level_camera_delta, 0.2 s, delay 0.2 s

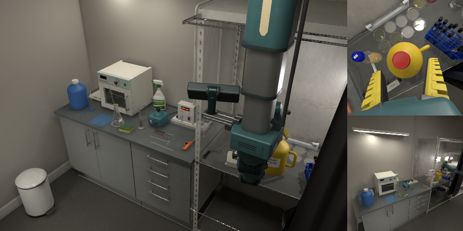R 615 1080 1577, 29 92 27, 67 1 -74, 92. Base. Camera 1369, -1 51 86, 100 1 0

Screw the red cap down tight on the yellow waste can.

R467504442502468498500 B500500500
